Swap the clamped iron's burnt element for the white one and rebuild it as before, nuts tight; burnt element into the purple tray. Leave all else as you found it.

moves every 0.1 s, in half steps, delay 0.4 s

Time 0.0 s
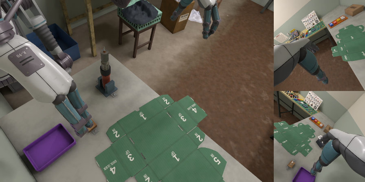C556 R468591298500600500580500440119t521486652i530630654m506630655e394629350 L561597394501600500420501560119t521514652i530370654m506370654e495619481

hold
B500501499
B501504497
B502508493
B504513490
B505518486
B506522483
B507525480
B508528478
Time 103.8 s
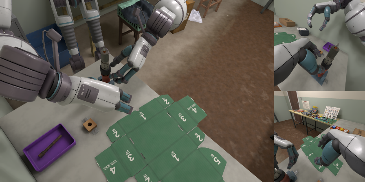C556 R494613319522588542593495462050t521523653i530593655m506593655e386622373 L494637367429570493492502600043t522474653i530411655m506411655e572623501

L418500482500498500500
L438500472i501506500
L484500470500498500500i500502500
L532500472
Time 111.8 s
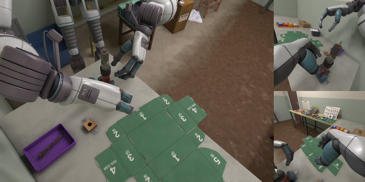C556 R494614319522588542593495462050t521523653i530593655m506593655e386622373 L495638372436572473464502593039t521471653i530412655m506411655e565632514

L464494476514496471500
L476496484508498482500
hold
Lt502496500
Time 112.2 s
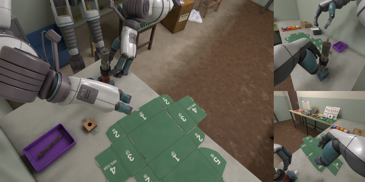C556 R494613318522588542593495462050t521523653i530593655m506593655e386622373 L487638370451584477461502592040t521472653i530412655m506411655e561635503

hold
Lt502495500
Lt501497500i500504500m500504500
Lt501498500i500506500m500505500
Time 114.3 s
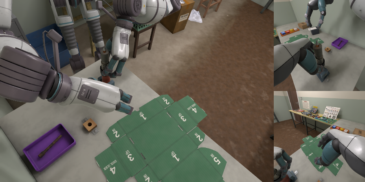C556 R494613319522588542593495462050t521523653i530593655m506593655e386622373 L484638368459590486471502596032t521473653i537421655m506421654e561632490

L499496496497528501500
L499496496497524503500t506452482i492532486
L499496497497518503500
L501496498497512501500
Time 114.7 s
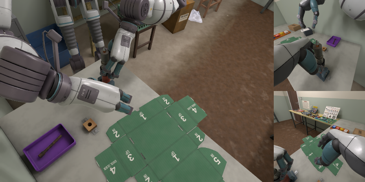C556 R494614319522588542593495462050t521523653i530593655m506593655e386622373 L484638368458590493487502599032t521473653i537421655m506421654e566627489

L501498498500510500500
L503498499500510500500t506457486i502529489m502511496
L503498499499510502500t505459487i502527490m502510496
L500498500499514502500t503460487
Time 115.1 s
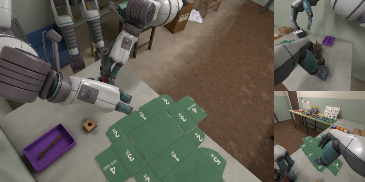C556 R494613318522588542593495462050t521523653i530593655m506593655e386622373 L484637368457590499503503600033t521474654i528419655m505422654e569623487

L498496499501520503500i498528489
L498496499502522501500t501455484i499531488m501511496
L498496499502518501500t502451481i499534486m501512495
L497496501500514500500t501451481
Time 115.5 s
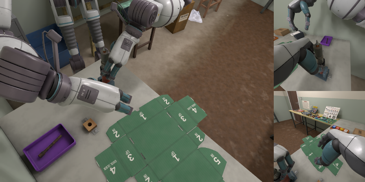C556 R494614318522588542593495462050t521523653i530593655m506593655e386622373 L484638368457590501509503600033t524474654i531420655m506423654e570622487

L497496501500510500500
L498496499500510500500
L498496499501512503500
L500496500501512503500i489531486m501513495
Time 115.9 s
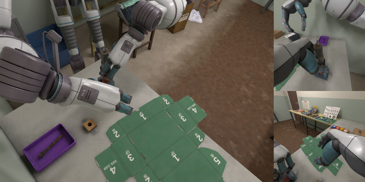C556 R494614318522588542593495462050t521523653i530593655m506593655e386622373 L484638367457590507521503598032t524474654i534420655m506423654e571620485

L500496500499512502500
L500498500500512500500
L511502497501508498500t509452482i502531487m502516494
L514502496502508501500
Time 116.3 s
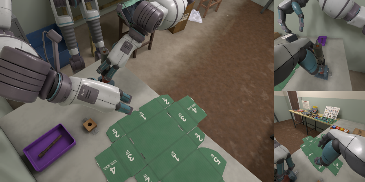C556 R494614318522588542593495462050t521523653i530593655m506593655e386622373 L484638367458590510528502596031t523473654i540423655m505422654e571619483

L513502498502508501500
L507498498502512501500i492530486
L507498498503518499500
L508498496503524499500
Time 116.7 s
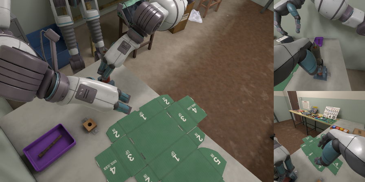C556 R493613319522588542592495462050t521523653i530593655m506593655e386622373 L483637368459590512535503594032t520474653i533422655m506420654e571618481

L508500496503528499500
L508500496502528501500e500482468
L508500496503528499500
L507500498503522499500
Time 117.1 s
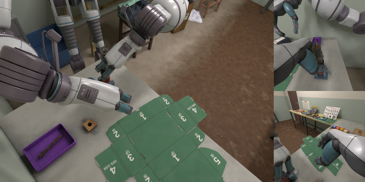C556 R494613319522588542593495462050t521523653i530593655m506593655e386622373 L483637368460590517544503590030t523473653i536424654m506420654e571617478

L499500502500494500500
L501500503t499452482i494531486
hold
hold
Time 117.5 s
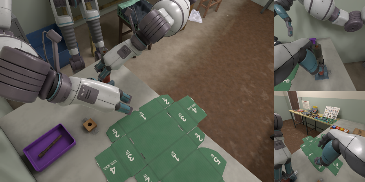C556 R494613318522588542593495462050t521523653i530593655m506593655e386622373 L483637368463590522558504581030t527473654i535423654m505422654e571615474

Li498530487m502517493
L501502498500500500500t504452482i500529488
hold
Li494527488
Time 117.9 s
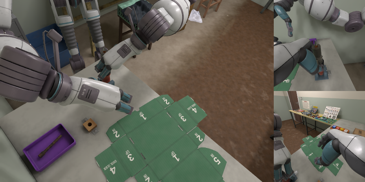C556 R494613319522588542593495462050t521523653i530593655m506593655e386622373 L482637368462590520556505583031t522473653i530423654m506420655e571615475

hold
hold
Li491524487
L501500498
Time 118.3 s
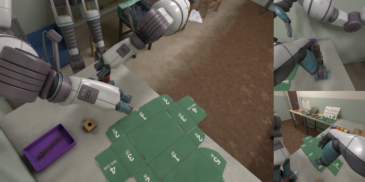C556 R494614319522588542593495462050t521523653i530593655m506593655e386622373 L482637368461590520556506582030t521473653i533426654m507419655e571616475

hold
L503502497t508452481i494523488m500519492
hold
hold
